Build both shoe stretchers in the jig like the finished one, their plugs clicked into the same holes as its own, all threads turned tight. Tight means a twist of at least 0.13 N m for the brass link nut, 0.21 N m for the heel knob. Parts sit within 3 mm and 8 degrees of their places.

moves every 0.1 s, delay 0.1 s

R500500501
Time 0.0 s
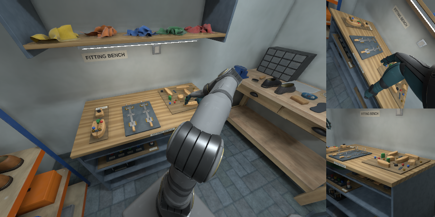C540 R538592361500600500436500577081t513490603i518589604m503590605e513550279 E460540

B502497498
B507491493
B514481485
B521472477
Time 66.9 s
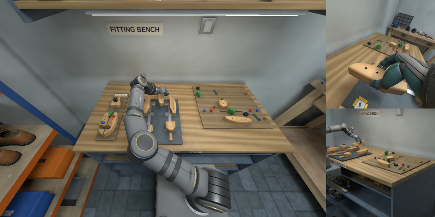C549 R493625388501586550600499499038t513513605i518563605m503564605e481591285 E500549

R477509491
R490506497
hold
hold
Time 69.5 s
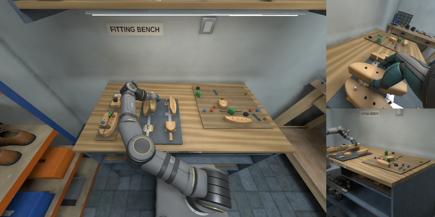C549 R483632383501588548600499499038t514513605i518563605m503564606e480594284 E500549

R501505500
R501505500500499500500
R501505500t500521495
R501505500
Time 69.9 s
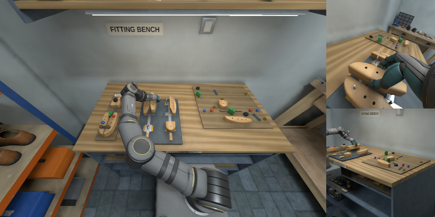C549 R483634383501588547600498501038t514513605i518563605m503564606e479595284 E500549

R500506500
R500505500
R501505501
R501505501
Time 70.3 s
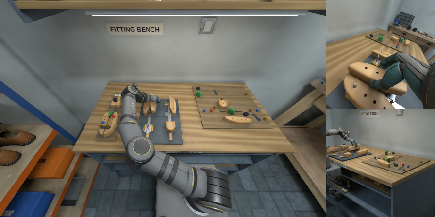C549 R483636383501588547600498502038t513513604i518563605m503564606e479596283 E500549

R501506500e498507500
R501505500
R501504500
R501502500
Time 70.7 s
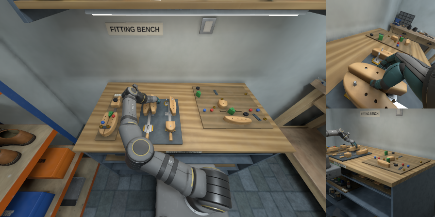C549 R483639383501588547600498502038t513513604i518563605m503564606e479598283 E500549

R501501500
hold
hold
R500499500500501500500
hold
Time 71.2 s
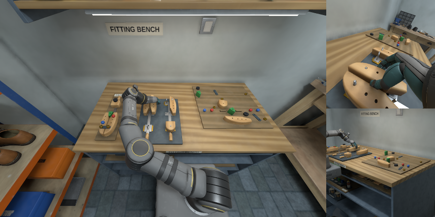C549 R483639383501588547600498502038t513513604i518563605m503564606e479598283 E500549

hold
hold
R501500500t501515498i500490498m500494499
Rt500505500i500497500m500498500
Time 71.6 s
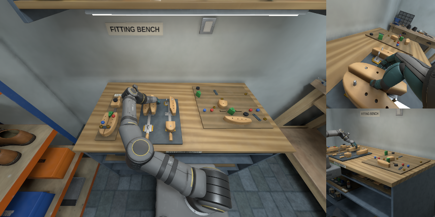C549 R482639383501588547600498501038t513513604i518563605m503564606e479598284 E500549

Rt500499500i500501500m500501500
Rt500499500i500501500m500501500
Rt500498500i500502500m500502500
Rt500497500i500502500m500502500
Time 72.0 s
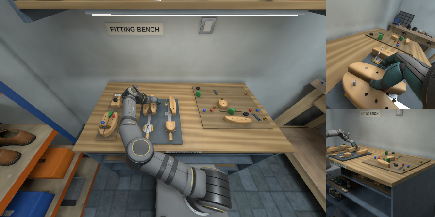C549 R483639383501588547600498501041t513512604i518565606m503566606e479598284 E500549

Rt500494500i500505500m500505499
R501499501i500504500
Rt499493500m500502499
Rt499493500
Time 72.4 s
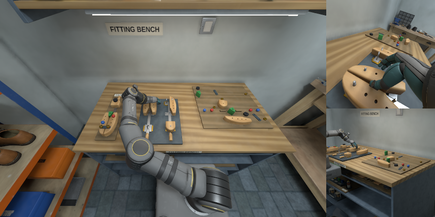C549 R483639383501588547600498501046t513511604i518570606m503571605e479598284 E500549

Rt499493500
R500500500t499493500
hold
R501497500
R501494500
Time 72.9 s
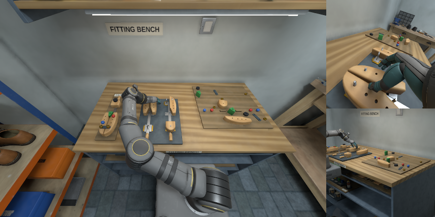C549 R482639383501588547600498501052t513506604i518570606m503571605e479598284 E500549

R501490500t499502500
R501487500t500504500
R501485501
R501485501
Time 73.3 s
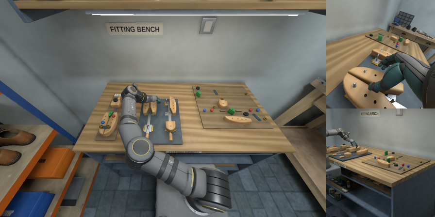C549 R483636383501588547600498501052t512506604i518570606m503571605e479597284 E500549

R501490501
hold
Rt500501500
hold
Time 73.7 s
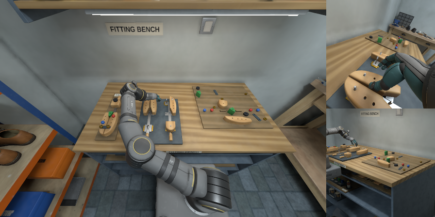C549 R483632384501588547600498501049t513508604i518570606m503571605e480595284 E500549

hold
R502497496498500500500t500505500i500495500m500495500
R502495492495500500500
R503495483491499500500t500505500m500495500
R504498477487498501500t500505500i500497500m500499500
R505504471483498501500t500501500i500499500m500499500
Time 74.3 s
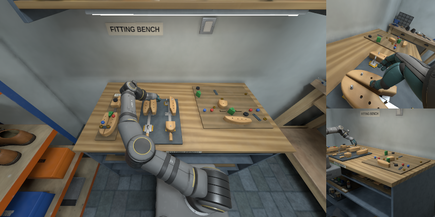C549 R483631381501591542600498501040t513513604i518565606m503566605e480593283 E500549

R505509470482498501500t500504500i500496500m500498500
R503512478487499500500t500499500i500501500m500499500
R502513487492499500500i500501500
R502512495
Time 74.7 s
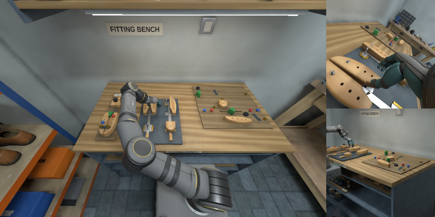C549 R484634370499597523600500504035t513516604i518563606m503564605e480589280 E500549

R502511498
R501510500
R500509501
R501508501
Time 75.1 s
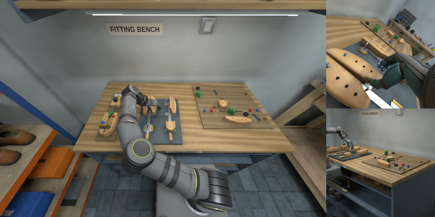C549 R484639368499598521600500504038t513514604i518564606m503564605e480590279 E500549

R501507500
hold
hold
hold
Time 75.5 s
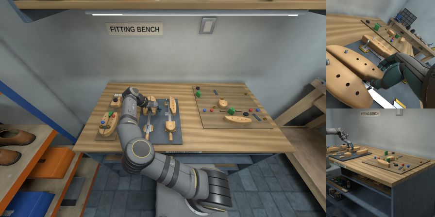C549 R484641368499598521600500504038t513514604i518564606m503564605e479591279 E500549

hold
R500500501500501500500
R499500501500503500500
R498500501500504500500
R497499501500504500500
R497499500500503500500
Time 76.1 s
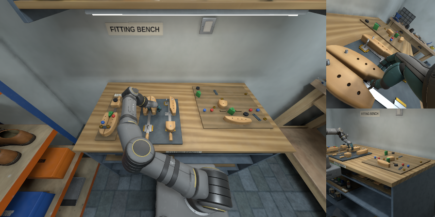C549 R484641368500598521600500501038t513514604i518564606m503564605e479592281 E500549

R497500500500504500500
R498500500500504501500
R498500501500504501500
R498499500500503500500
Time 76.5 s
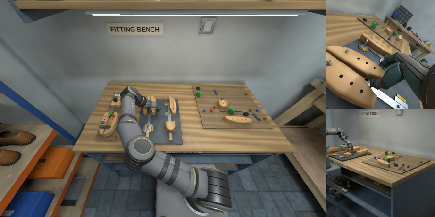C549 R482641368501598521600500496038t513514604i518565606m503564605e480593282 E500549

R498500500500503500500
R499500500
hold
hold
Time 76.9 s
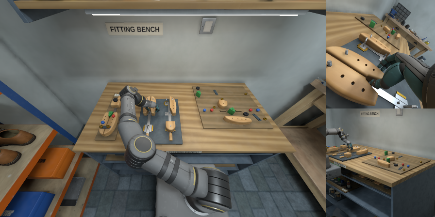C549 R482641369502598521600500493037t512514604i518565606m503564605e480593284 E500549

hold
R501496500
R502492500500499500500
R503485501500497500500
R504481501500496500500
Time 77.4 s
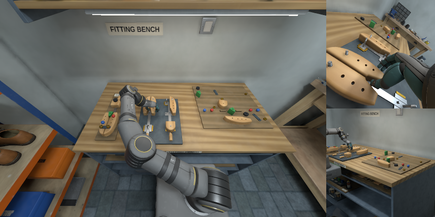C549 R482640368501598521600500493038t513514604i518565606m503564605e480593284 E500549

R504480500500496500500
R504484500500496500500
R503490500
hold
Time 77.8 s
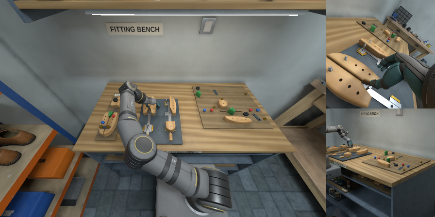C549 R483634368500598521600500498038t513514604i518565606m503564605e481589282 E500549

hold
hold
R506496503m500501500e499503501
R512493506500499500500e500501502
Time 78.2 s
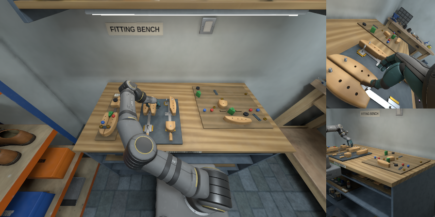C549 R483633369500598521600500499038t513514604i518565606m503564605e481588282 E500549

R525491513501498500500e503496503
R538491520502496500500
R553493527502495500500
R562494532503494500500
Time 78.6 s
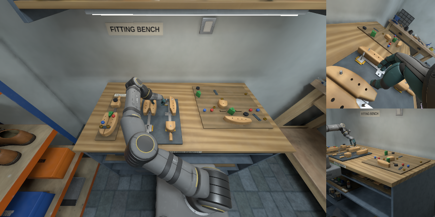C549 R493630374500598522600500502038t513514604i518565606m503565605e482587283 E500549

R568496535503493500500
R570497536504493500500
R571499537504493500500
R571500537504493501500
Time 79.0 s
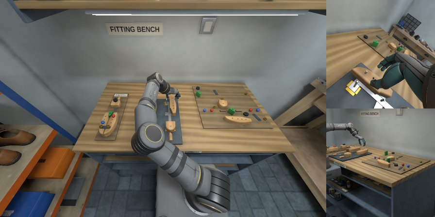C549 R517628386497597525599500511038t513514604i518565606m503565605e487583290 E500549

R571501537504493501500e528496533
R571502537504493501500e532499535
R571504537504493500500
R569506536504493500500
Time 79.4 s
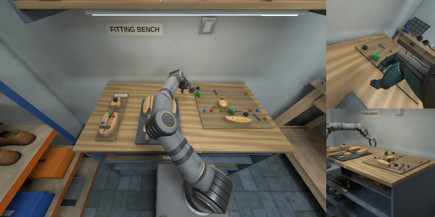C549 R542629400494596529598500519038t513514604i518565606m503565605e497581301 E500549

R563509533504494501500
R554510528503495501500
R539512520502496501500
R524511513502497500500
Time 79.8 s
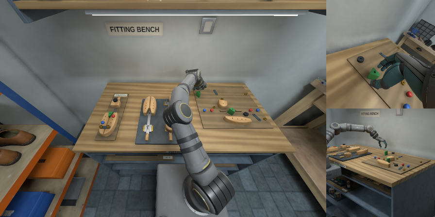C549 R564632411491594532596500526038t513514604i518565606m503565605e512583313 E500549

R511508506
hold
R501500501
hold
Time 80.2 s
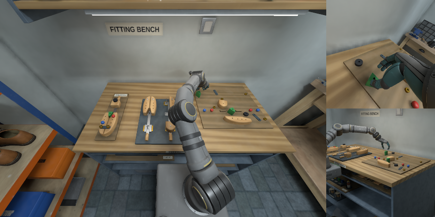C549 R568635414491594533596500528038t513514604i518565606m503565605e517585316 E500549

hold
R500506500500500501500
R500512500
R500518500
R500518500
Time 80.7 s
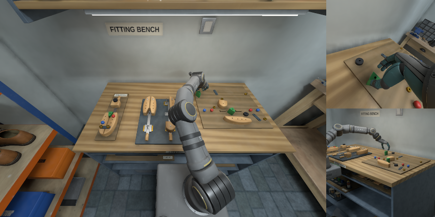C549 R568638414490594533596500528038t513514604i518565606m503565605e517586317 E500549

R501516500
R501511500
R501506500
hold
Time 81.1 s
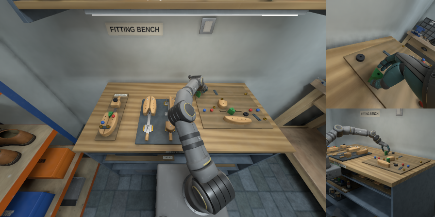C549 R568643414490594533596500528038t513514604i518565606m503565605e517588317 E500549

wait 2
Rt500503500i500497500m500497500
Rt500505500i500494500m500495500
Rt500505500i500494500
Rt500504500i500494500m500495500
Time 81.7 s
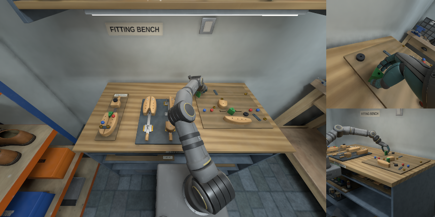C549 R568643414490594533596500528034t513516604i518562606m503563605e517588318 E500549

Rt500504500i500494500m500495500
Rt500504500i500494500m500495500
Rt500504500i500494500m500495500
Rt500499500i500499499m500495500
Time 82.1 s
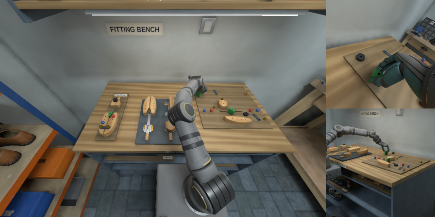C549 R568643414490594533596500528023t513520605i518555606m503557605e517588318 E500549

Rm500495500
Rm500495500
Rm500495500
Rt500504499i500499500m501500500
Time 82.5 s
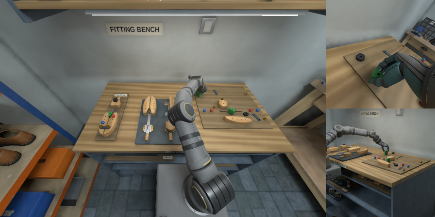C549 R568643414490594533596500528021t512519605i518555605m503551605e517588318 E500549

Rt501509498i500497499m500500499
hold
Rt500508499i499496499m500498499
R501497500t500508499i499494499m500497499
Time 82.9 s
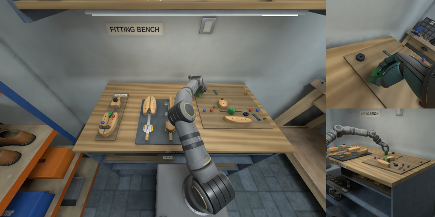C549 R568643414490594533596500528019t513521604i518555605m503551605e517588318 E500549

R500493500t500508498
R499488499500498500500t501510498i500492498m500496498
R495483497499495500500m501495499
R488479493498488500500t501511498
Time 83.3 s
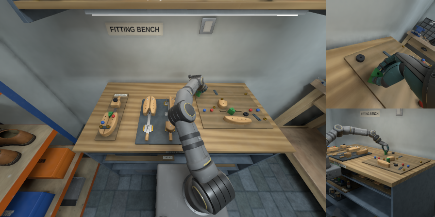C549 R568641414490594533596500529018t512522604i517554605m503550605e517587317 E500549

R478476489497480501500
R468477483497470501500t501512497m500496498
R461479479496463502500i499492498e511454469
R456483478496459502500t501514496i499491497m500495497
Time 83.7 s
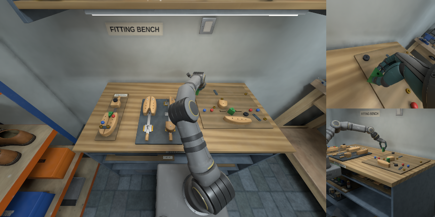C549 R561634410483595527587502549017t512522605i518554605m504550606e517576311 E500549

R454486478496458503500
R454489478496457503500i500491497
R454490477497457503500
R454491477498457503500
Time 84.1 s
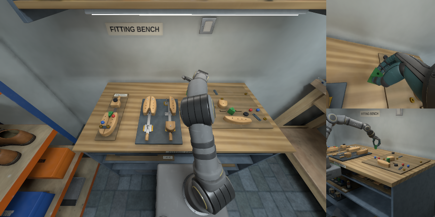C549 R544628401470595510551507586017t512522605i517553605m504550605e525562301 E500549

R453493478498458504500
R453495478498457504500
R453497478499457505500
R453498477499457505500
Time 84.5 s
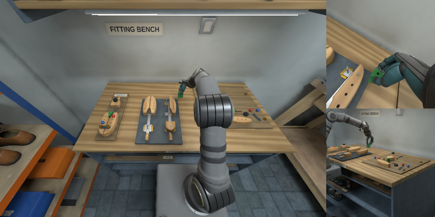C549 R526626393467594490499510599017t512522605i518553605m504550605e532558297 E500549

R453499477500458505500
R453500477500458504500e496510514
R452500477501458504500
R452501477501457504500
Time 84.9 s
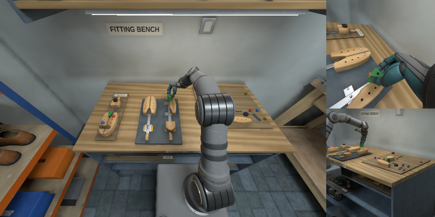C549 R508625384473593474448508585017t512522605i518553605m504550605e533560300 E500549

R452503477502457504500
R452504477502458503500
R452506476503459503500
R457508478503462502500
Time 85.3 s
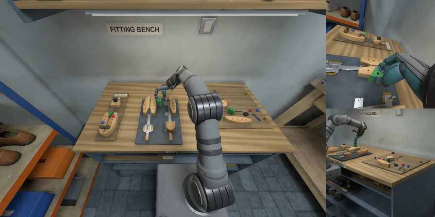C549 R491626375486593465411504546017t512522605i518553605m504550605e529566306 E500549

R463510481503467502500
R475513487502478502500
R486514492501488501500
R496510497
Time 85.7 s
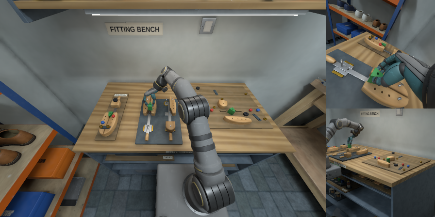C549 R477630368499594465400501505017t512522605i518553605m504550605e524573311 E500549

hold
R501501500
hold
hold
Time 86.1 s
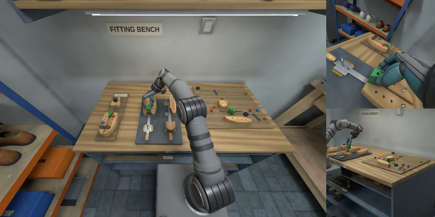C549 R476633367500594465400501501017t512522605i518553605m504550605e523574312 E500549

R501501501499499501500
R500503503
R500504503499499501500
R500504503499499501500
